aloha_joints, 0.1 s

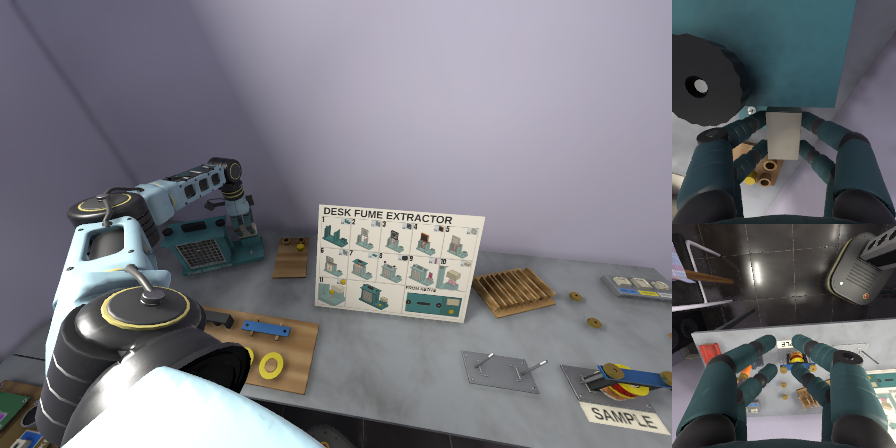R joints -11 124 4 85 -56 85 64, 433 -496 323, 0 0 -100, -41 91 0, 15, tips 19 -16 131, 19 16 131, -19 16 131, -19 -15 131. L joints 49 81 -59 62 90 -79 -148, 398 635 96, 0 -1 -100, 60 80 -1, 27, tips 18 21 130, 19 -22 131, -19 -22 131, -19 21 131. Torso joints 739. Base. Head 36 42. Camera 121 50 626, 60 44 -67, 59 -81 0
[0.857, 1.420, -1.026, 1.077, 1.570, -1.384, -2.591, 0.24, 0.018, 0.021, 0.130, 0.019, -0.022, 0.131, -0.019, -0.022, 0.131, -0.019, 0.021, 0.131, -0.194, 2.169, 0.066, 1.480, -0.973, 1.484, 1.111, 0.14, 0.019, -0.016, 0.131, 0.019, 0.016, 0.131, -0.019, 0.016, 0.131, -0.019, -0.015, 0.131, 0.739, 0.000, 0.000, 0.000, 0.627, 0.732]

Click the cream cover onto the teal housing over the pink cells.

[0.847, 1.410, -1.030, 1.066, 1.572, -1.369, -2.595, 0.11, 0.018, -0.006, 0.116, 0.019, 0.020, 0.104, -0.019, 0.021, 0.103, -0.019, -0.021, 0.104, -0.194, 2.169, 0.066, 1.480, -0.973, 1.484, 1.111, 0.14, 0.019, -0.015, 0.131, 0.019, 0.016, 0.131, -0.019, 0.016, 0.131, -0.019, -0.016, 0.131, 0.739, 0.000, 0.000, 0.000, 0.626, 0.732]
